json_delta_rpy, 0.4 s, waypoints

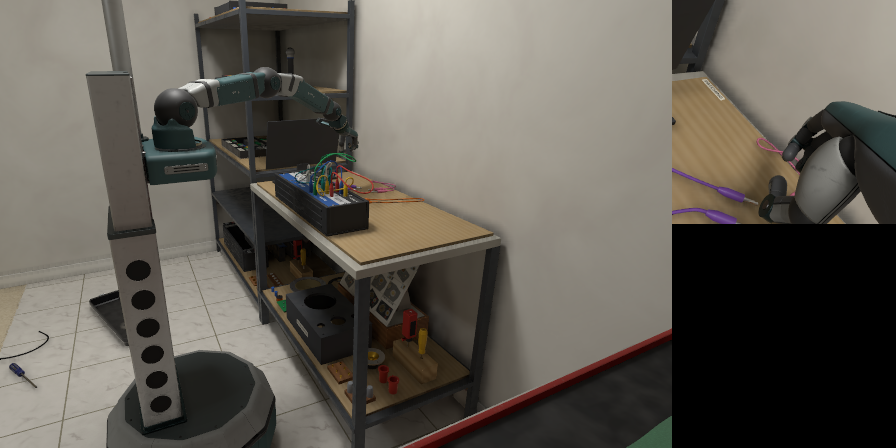R 784 366 957, 6 15 -99, 95 28 10, 11, tips 17 29 106, 18 65 108, 6 43 74. Base. Camera -73 -1338 1339, 40 85 -35, 91 -42 0

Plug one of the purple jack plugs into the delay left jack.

{"arm": {"position": {"x": -0.2, "y": -0.6, "z": -98.8}, "rotation": {"roll": 0.1, "pitch": 0.1, "yaw": 0.1}, "grip": 0.12, "thumb": {"thumb_x": 0.2, "thumb_y": -0.9, "thumb_z": 0.3}, "index": {"index_x": -0.2, "index_y": 0.3, "index_z": 0.2}, "middle": {"middle_x": 0.0, "middle_y": 0.1, "middle_z": 0.0}}, "base": {"forward": 0.1, "left": 0.0, "turn_left": 0.0}}
